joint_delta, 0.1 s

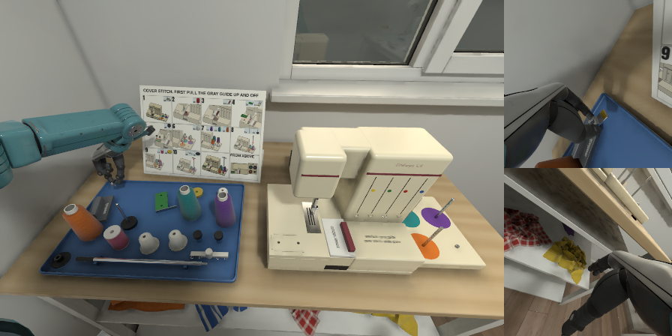R joints -23 38 1 114 20 -43 20, 341 -361 678, 0 0 -100, 100 0 0, 96, tips 15 -12 123, 21 106 124, 4 106 125. L joints 88 67 -96 72 60 -98 106, 433 601 867, -24 -6 -97, 21 -98 1, 4, tips 15 -33 124, 17 -60 126, 7 -44 64. Torso joints 271. Base. Head 22 42. Camera 160 32 1333, 69 28 -67, 38 -93 0

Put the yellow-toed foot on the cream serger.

L532523511619475462480496t502487496i501513496m500499499 B500500500
